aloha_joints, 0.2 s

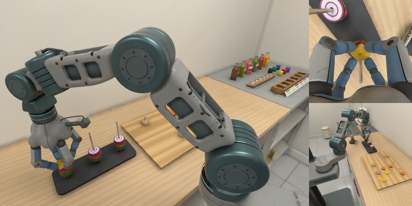R joints -19 -18 36 76 -1 68 -65, 584 337 88, 0 0 -100, -22 98 0, 32, tips 0 -26 156, 25 0 156, 0 25 156, -25 0 156. Torso joints 581. Base. Camera 115 343 516, 67 -53 -52, -62 -78 -1
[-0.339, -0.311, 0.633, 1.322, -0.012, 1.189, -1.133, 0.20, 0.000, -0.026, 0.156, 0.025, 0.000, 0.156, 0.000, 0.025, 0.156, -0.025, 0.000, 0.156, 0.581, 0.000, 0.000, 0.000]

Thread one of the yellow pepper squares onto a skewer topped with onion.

[-0.339, -0.311, 0.632, 1.322, -0.012, 1.189, -1.133, 0.23, 0.000, -0.028, 0.156, 0.028, 0.000, 0.156, 0.000, 0.028, 0.156, -0.028, 0.000, 0.156, 0.581, 0.000, 0.000, 0.000]
